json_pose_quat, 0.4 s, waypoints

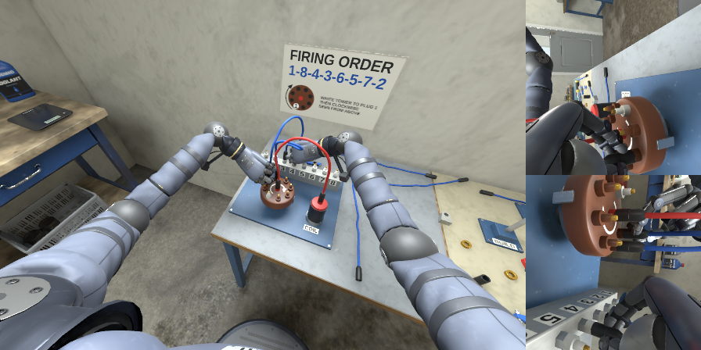R 700 36 120, 65 31 -69, -48 87 -6, 9, tips 15 32 124, 19 56 125, 5 55 125, -10 43 56, -22 42 51. L 569 113 128, 49 -46 -74, 72 69 4, 7, tips 14 -31 124, 24 -52 126, 6 -54 126, -10 -43 56, -22 -41 51. Base. Camera 124 19 639, 65 16 -74, 24 -97 0
{"right": {"position": [0.700, 0.036, 0.120], "rotation": [0.385, -0.241, 0.888, 0.070], "gripper": 0.009, "thumb": [0.015, 0.032, 0.124], "index": [0.019, 0.056, 0.125], "middle": [0.005, 0.055, 0.125], "ring": [-0.010, 0.043, 0.056], "little": [-0.022, 0.042, 0.051]}, "left": {"position": [0.569, 0.113, 0.128], "rotation": [0.336, 0.373, 0.856, -0.121], "gripper": 0.007, "thumb": [0.014, -0.031, 0.124], "index": [0.024, -0.052, 0.126], "middle": [0.006, -0.054, 0.126], "ring": [-0.010, -0.043, 0.056], "little": [-0.022, -0.041, 0.051]}, "base": [0.000, 0.000, 0.000]}

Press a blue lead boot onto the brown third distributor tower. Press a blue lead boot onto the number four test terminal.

{"right": {"position": [0.699, 0.034, 0.120], "gripper": 0.025, "thumb": [0.015, 0.026, 0.124], "index": [0.023, 0.069, 0.126], "middle": [0.007, 0.068, 0.125], "ring": [-0.010, 0.041, 0.065], "little": [-0.021, 0.039, 0.059]}, "left": {"position": [0.567, 0.115, 0.128], "rotation": [0.334, 0.375, 0.856, -0.120], "gripper": 0.024, "thumb": [0.015, -0.026, 0.125], "index": [0.024, -0.067, 0.126], "middle": [0.007, -0.068, 0.125], "ring": [-0.010, -0.041, 0.063], "little": [-0.021, -0.039, 0.060]}}
